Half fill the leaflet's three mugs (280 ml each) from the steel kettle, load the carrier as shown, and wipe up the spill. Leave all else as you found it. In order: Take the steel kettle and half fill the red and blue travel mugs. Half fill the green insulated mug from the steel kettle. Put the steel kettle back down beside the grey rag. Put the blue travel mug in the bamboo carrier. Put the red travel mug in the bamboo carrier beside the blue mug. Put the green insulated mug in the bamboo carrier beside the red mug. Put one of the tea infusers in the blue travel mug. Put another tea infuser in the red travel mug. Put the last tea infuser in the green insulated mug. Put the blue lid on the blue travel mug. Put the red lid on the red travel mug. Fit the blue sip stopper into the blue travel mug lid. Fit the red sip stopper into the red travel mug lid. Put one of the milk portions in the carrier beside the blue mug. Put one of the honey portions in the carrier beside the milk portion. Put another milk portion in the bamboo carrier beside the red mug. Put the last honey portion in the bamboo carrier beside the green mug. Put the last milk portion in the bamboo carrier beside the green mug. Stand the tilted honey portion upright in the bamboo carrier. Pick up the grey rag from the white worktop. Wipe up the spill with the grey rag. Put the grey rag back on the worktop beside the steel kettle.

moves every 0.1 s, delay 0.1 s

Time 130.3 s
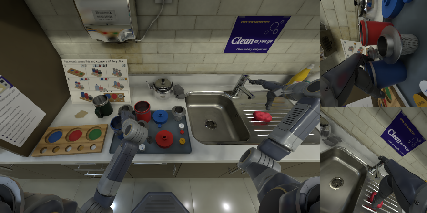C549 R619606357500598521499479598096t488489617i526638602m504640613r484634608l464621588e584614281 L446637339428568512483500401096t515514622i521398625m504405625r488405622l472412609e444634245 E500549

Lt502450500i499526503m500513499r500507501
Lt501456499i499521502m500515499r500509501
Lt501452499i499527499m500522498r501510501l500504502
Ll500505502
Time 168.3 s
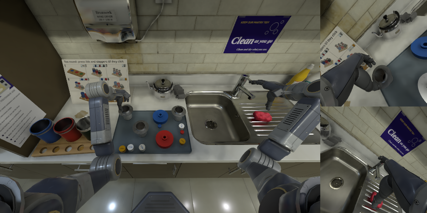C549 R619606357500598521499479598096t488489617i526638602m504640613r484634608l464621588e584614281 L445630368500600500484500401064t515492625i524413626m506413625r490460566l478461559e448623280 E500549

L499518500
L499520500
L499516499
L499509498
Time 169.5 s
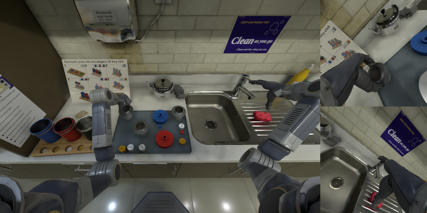C549 R619606357500598521499479598096t488489617i526638602m504640613r484634608l464621588e584614281 L445639368500600500484500401063t515493625i524415626m506416625r490460566l478461560e448626276 E500549

Li500504500m500505500
Lt500497500i500504500m500505500
Li500504500m500505500
Li500505500m500505500
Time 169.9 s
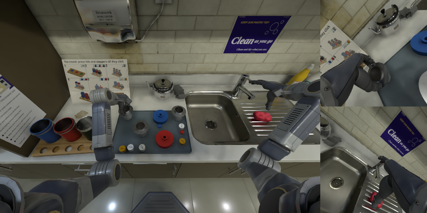C549 R619606357500598521499479598096t488489617i526638602m504640613r484634608l464621588e584614281 L445639368500600500484500401054t515490625i524420626m506422626r490460566l478461560e448626276 E500549

Lt500497500i500505500m500505500
Li500506500m500501500
Lt500502500i500506500
Lt500498499i500502499m500502499
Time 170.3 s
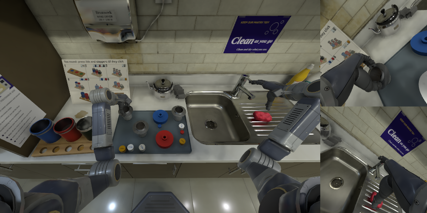C549 R619606357500598521499479598096t488489617i526638602m504640613r484634608l464621588e584614281 L445639368500600500484500401050t515489625i524425626m506425626r490460566l478461560e448626276 E500549

Lt500490499i499504499m500506499r500500499l501500499
Lt501481498i499506499m500508498r500500497l501500497
Lt501481498i499508499m500508498
Lt501480497i499510498m500510497r500500497
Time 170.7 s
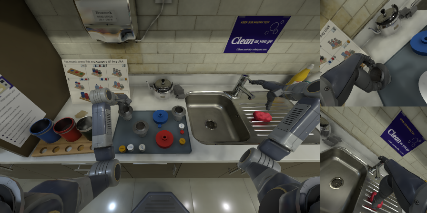C549 R619606357500598521499479598096t488489617i526638602m504640613r484634608l464621588e584614281 L445639368500600500484500401047t515488624i524426626m506426625r490460564l479461558e448626276 E500549

Lr500500497l501500498
Ll501499498
Lr500500497l501499498
Lr500500497l500500498
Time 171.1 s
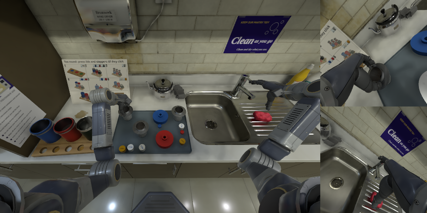C549 R619606357500598521499479598096t488489617i526638602m504640613r484634608l464621588e584614281 L445639368500600500484500401047t515488624i524426625m506427625r490460561l479460555e448626276 E500549

L500497499
L500486499t501481498r500499497l500500498
L499471499
L497458498
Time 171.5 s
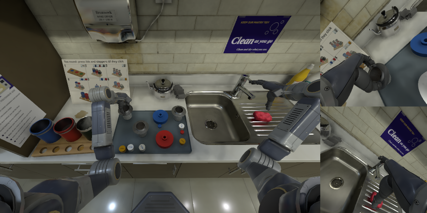C549 R619606357500598521499479598096t488489617i526638602m504640613r484634608l464621588e584614281 L445635368500600500483500401047t515488624i524426625m506427625r490459558l479460553e448625277 E500549

L495450497r499499499l500499499
L488450495
L479455492
L468465488r500498499l500499499
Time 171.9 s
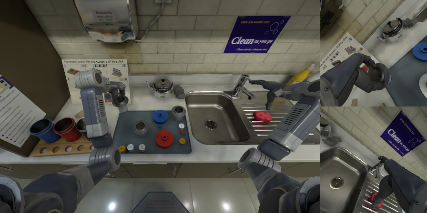C549 R619606357500598521499479598096t488489617i526638602m504640613r484634608l464621588e584614281 L440612366500600500484500401047t515488624i524427625m506427625r490458557l478459552e445617290 E500549

L460475484
L453486482
L450493481
L449497481
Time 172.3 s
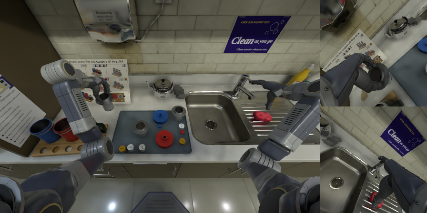C549 R619606357500598521499479598096t488489617i526638602m504640613r484634608l464621588e584614281 L424605360500600500484500401047t515488624i524427625m506427625r490457556l478458551e440614293 E500549

L449499481
L449500481
L449499481
L449499481
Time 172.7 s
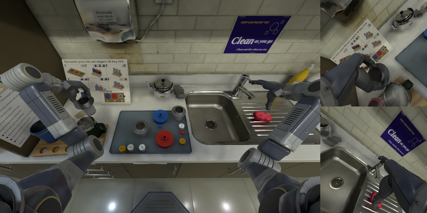C549 R619606357500598521499479598096t488489617i526638602m504640613r484634608l464621588e584614281 L402605352500600500483500401047t515488624i524427625m506427625r490457556l478458551e430612292 E500549

L449499481
L449499480
L450500480
L450499481
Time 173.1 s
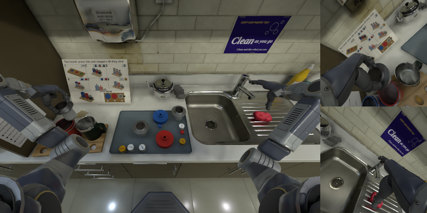C549 R619606357500598521499479598096t488489617i526638602m504640613r484634608l464621588e585614281 L377605343501600500483500401047t515488624i524427625m506427625r490457556l478458551e415607290 E500549

L449499481
L449499481
L452500481
L460501484
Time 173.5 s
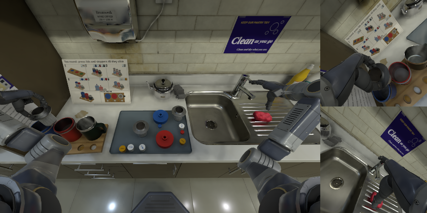C549 R619606357500598521499479598096t488489617i526638602m504640613r484634608l464621588e585614281 L358605336501600500483500401047t515488624i524427625m506427625r490457556l478458551e405602288 E500549

L470502488
L484501493
L496499497
hold
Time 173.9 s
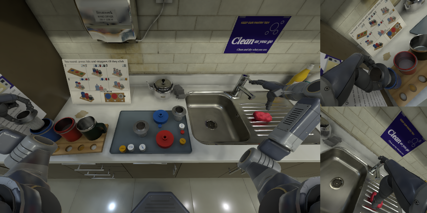C549 R619606357500598521499479598096t488489617i526638602m504640613r484634608l464621588e585614281 L347606332501600500483500401047t515488624i524427625m506427625r490457556l478458551e397596285 E500549

hold
hold
hold
hold
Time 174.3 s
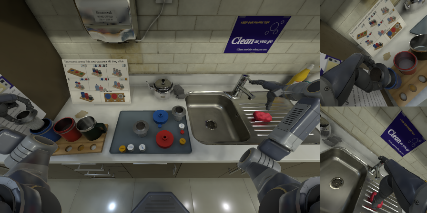C549 R619606357500598521499479598096t488489617i526638602m504640613r484634608l464621588e585614281 L347606332500600500483500401047t515488624i524427625m506427625r490457556l478458551e397597285 E500549

hold
hold
L501499499
hold
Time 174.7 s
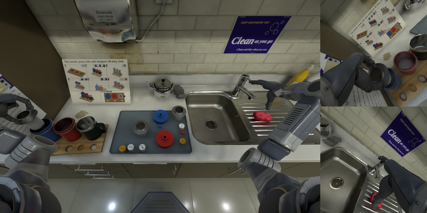C549 R619606357500598521499479598096t488489617i526638602m504640613r484634608l464621588e585614281 L347606332500600500483500401047t515488624i524427625m506427625r490457556l478458551e397597285 E500549

L501499499
hold
hold
L501498500
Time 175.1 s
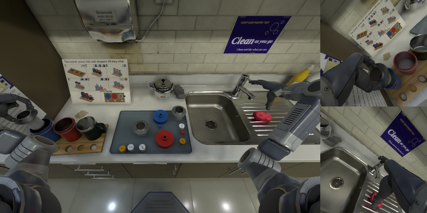C549 R619606357500598521499479598096t488489617i526638602m504640613r484634608l464621588e585614281 L347606332500600500483500401047t515488624i524427625m506427625r490457556l478458551e397597285 E500549

L501500501
L501512501
L501525499
L501530499
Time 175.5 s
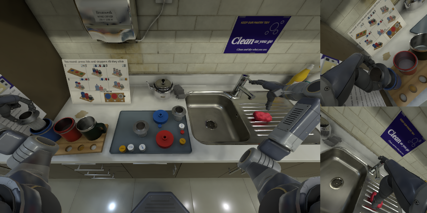C549 R619606357500598521499479598096t488489617i526638602m504640613r484634608l464621588e585614281 L347611332500600500483500401047t515488624i524427625m506427625r490457556l478458551e399599284 E500549

L500529499
L500523499
L501515498
L501509499
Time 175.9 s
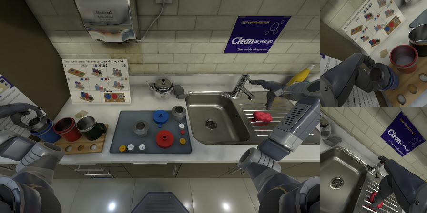C549 R619606357500598521499479598096t488489617i526638602m504640613r484634608l464621588e585614281 L347622332500600500483500401047t515488624i524427625m506427625r490457556l478458551e402604282 E500549

L500505499
L500504499
L500505499
L501505499
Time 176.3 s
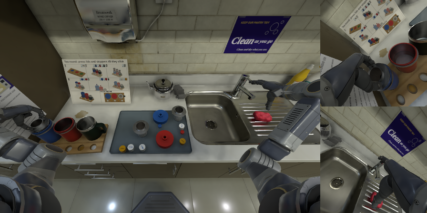C549 R619606357500598521499479598096t488489617i526638602m504640613r484634608l464621588e585614281 L347624332500600500483500401047t515488624i524427625m506427625r490457556l478458551e402605282 E500549

L501504499
L500504498
L500504499500501500500
hold
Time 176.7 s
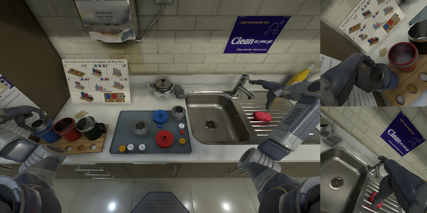C549 R619606357500598521499479598096t488489617i526638602m504640613r484634608l464621588e584614281 L347625333500600500483500401047t515488624i524427625m506427625r490457556l478458551e402606282 E500549

hold
L500500498
L500498498
L499497499
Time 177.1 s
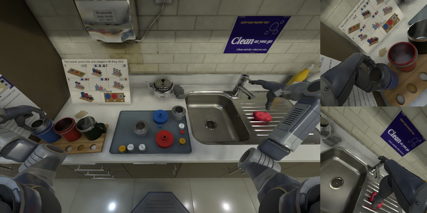C549 R619606357500598521499479598096t488489617i526638602m504640613r484634608l464621588e585614281 L347625332499600499483499402047t515488624i524427625m506427625r490457556l478458551e402606281 E500549

L499498499
L499499499
L500500500
L499500500
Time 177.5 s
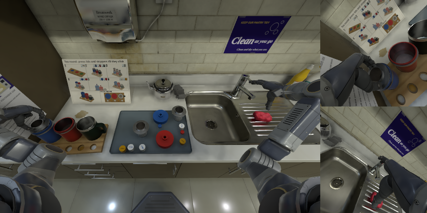C549 R619606357500598521499479598096t488489617i526638602m504640613r484634608l464621588e585614281 L347625333500600500483500402047t515489624i524427625m506427625r490457556l478458551e402605281 E500549

L499501498
L499501497
L501501496
L502501497
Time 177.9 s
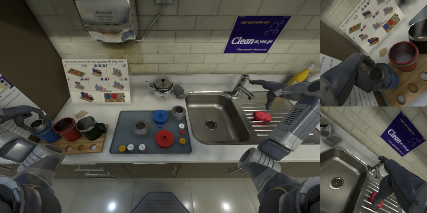C549 R619606357500598521499479598096t488489617i526638602m504640613r484634608l464621588e585614281 L346625332500600500483500402047t516488624i524427625m506427625r490457556l478458551e402605281 E500549

L503501499
L502501500
L501501501
L499501501
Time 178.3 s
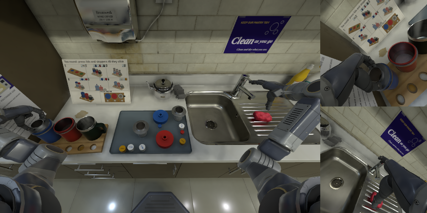C549 R619606357500598521499479598096t488489617i526638602m504640613r484634608l464621588e585614281 L347625332500600500483499402047t515489624i524427625m506427625r490457556l478458551e402606281 E500549

L498501500
L498502498
L499502497
L501502496
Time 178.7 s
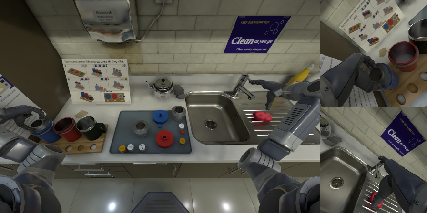C549 R619606357500598521499479598096t488489617i526638602m504640613r484634608l464621588e584614281 L346625333500600499483499402047t516489624i524427625m506427625r490457556l478458551e401605281 E500549

hold
L501503498
L500503500
L500504500
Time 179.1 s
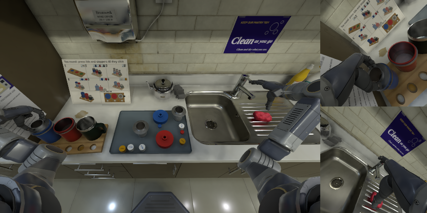C549 R619606357500598521499479598096t488489617i526638602m504640613r484634608l464621588e584614281 L347625332499600500483499402047t515488624i524427625m506427625r490457556l478458551e402606281 E500549

hold
hold
L500501499
L500498499
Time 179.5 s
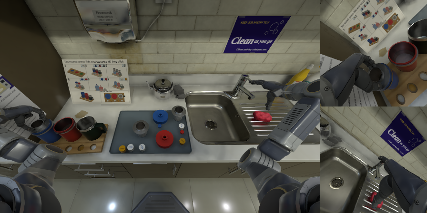C549 R619606357500598521499479598096t488489617i526638602m504640613r484634608l464621588e584614281 L347625333499600499483499401047t515489624i524427625m506427625r490457556l478458551e402605281 E500549

L500497499
hold
L501499501
L501500502
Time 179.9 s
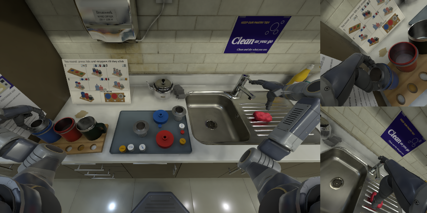C549 R619606357500598521499479598096t488489617i526638602m504640613r484634608l464621588e585614281 L347625332500600500483499402047t515489624i524427625m506427625r490457556l478458551e402605281 E500549

L499500500
L497500497
L498501495
L501501494
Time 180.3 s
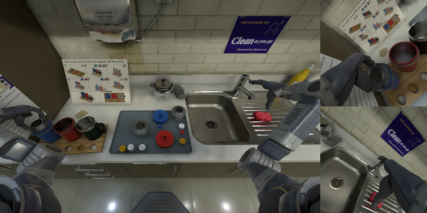C549 R619606357500598521499479598096t488489617i526638602m504640613r484634608l464621588e585614281 L346625332500600500483500402047t516488624i524427625m506427625r490457556l478458551e401605281 E500549

L504501496
L505501498
L503500501
L501500503
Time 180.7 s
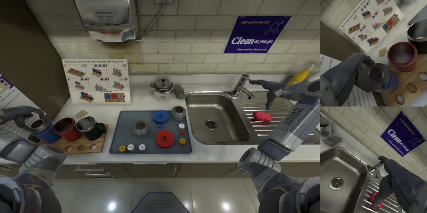C549 R619606357500598521499479598096t488489617i526638602m504640613r484634608l464621588e585614281 L348625332500600500483500401047t515488624i524427625m506427625r490457556l478458551e403606281 E500549

L498500503
L496499501
L497499498
L498499495
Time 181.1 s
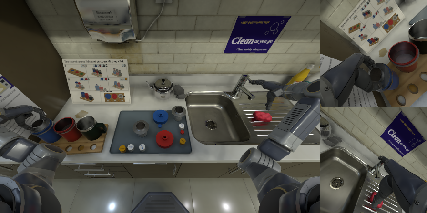C549 R619606357500598521499479598096t488489617i526638602m504640613r484634608l464621588e585614281 L346625333500600500483500402047t516489625i524427625m506427625r490457556l478458551e402605281 E500549

L501500494
L503500495
L503500499
L501500501
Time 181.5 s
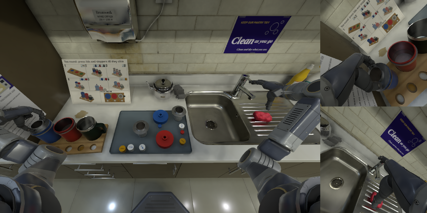C549 R619606357500598521499479598096t488489617i526638602m504640613r484634608l464621588e585614281 L347626332500600500483500402047t515488625i524427625m506427625r490457556l478458551e402606281 E500549

L500501501
hold
hold
hold
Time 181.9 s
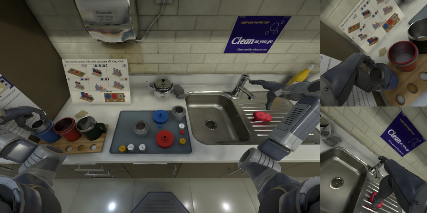C549 R619606357500598521499479598096t488489617i526638602m504640613r484634608l464621588e585614281 L347626332500600500483500402047t515488625i524427625m506427625r490457556l478458551e402606281 E500549

Lt501490499i500504499m500505498
Lt499500500i500501500m500501500
Lt500502500i500498500m500498500
Lt500503500i500497500m500497500
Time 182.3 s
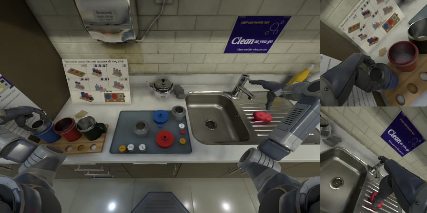C549 R619606357500598521499479598096t488489617i526638602m504640613r484634608l464621588e585614281 L347626332500600500483500402049t515490625i524426625m506426625r490457556l478458551e402606281 E500549

Lt500503500i500496500m500496500
Lt500506500i500490500m500490500r500501502l500501501
Li500488500m500488500r500504504l501503503
Lt500502500r500501505l500501504
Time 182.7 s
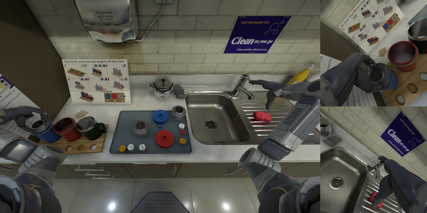C549 R619606357500598521499479598096t488489617i526638602m504640613r484634608l464621588e585614281 L347626332500600500483500402064t515496625i524416625m506417625r490458558l478459552e402606281 E500549

Lr500501503l500501503
Lr500499505l500499504
Lt500499500l501501504
Ll501501504
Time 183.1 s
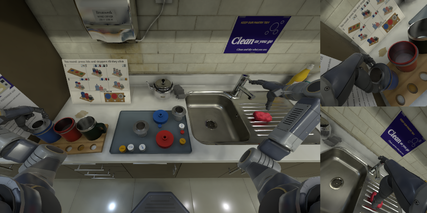C549 R619606357500598521499479598096t488489617i526638602m504640613r484634608l464621588e585614281 L347626332500600500483500402069t515495625i524412625m506412625r490459562l478460556e402606281 E500549

Lr500500502
hold
L501495499r500501501
L502486499r500501501
